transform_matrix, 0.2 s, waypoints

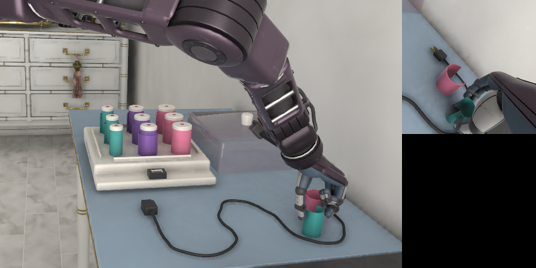R 373 -548 42, 0 0 -100, 78 -62 0, 35, tips 13 15 105, 20 63 106, 5 63 105, -8 34 56, -18 33 50. Base. Camera -449 -709 418, 87 40 -30, 44 -90 7
matrix: 0.623 0.782 0.004 0.373 0.782 -0.623 0.003 -0.548 0.005 0.001 -1.000 0.042; gripper: 0.035; thumb: 0.013 0.015 0.105; index: 0.020 0.063 0.106; middle: 0.005 0.063 0.105; ring: -0.008 0.034 0.056; little: -0.018 0.033 0.050
base: 0.000 0.000 0.000

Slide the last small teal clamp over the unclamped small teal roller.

matrix: 0.623 0.782 0.006 0.373 0.782 -0.623 0.002 -0.548 0.005 0.003 -1.000 0.039; gripper: 0.027; thumb: 0.013 0.019 0.105; index: 0.020 0.057 0.106; middle: 0.005 0.058 0.105; ring: -0.008 0.034 0.055; little: -0.017 0.033 0.050
